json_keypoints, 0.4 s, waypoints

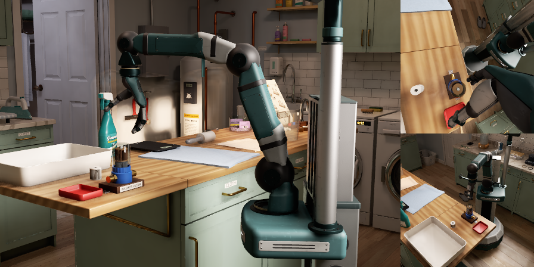R 533 -118 224, 60 -1 -80, -80 2 -60, 94, tips 15 -8 124, 21 101 125, 4 102 125. Base. Camera 187 1521 425, 6 -99 -15, -100 -6 0
{"arm": {"points": [461.0, -116.9, 319.9, 578.5, -119.1, 257.9, 487.2, -117.3, 189.6], "thumb": [15.3, -7.6, 124.1], "index": [21.1, 100.7, 125.3], "middle": [4.1, 102.1, 125.3]}, "base": [0.0, 0.0, 0.000]}

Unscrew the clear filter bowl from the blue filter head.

{"arm": {"points": [460.3, -117.6, 264.4, 574.8, -119.9, 200.1, 489.3, -118.6, 136.3], "thumb": [15.3, -2.2, 124.7], "index": [21.1, 97.2, 125.9], "middle": [4.1, 98.9, 125.3]}, "base": [0.1, 0.0, 0.001]}
